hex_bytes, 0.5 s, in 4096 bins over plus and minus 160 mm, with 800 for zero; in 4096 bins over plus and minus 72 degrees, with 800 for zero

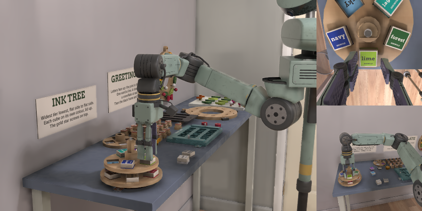R -27 351 1098, 0 100 0, 42 0 91, 42. Camera 450, 0 19 98, 100 0 0

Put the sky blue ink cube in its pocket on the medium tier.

98CC9D7648047FC720A73
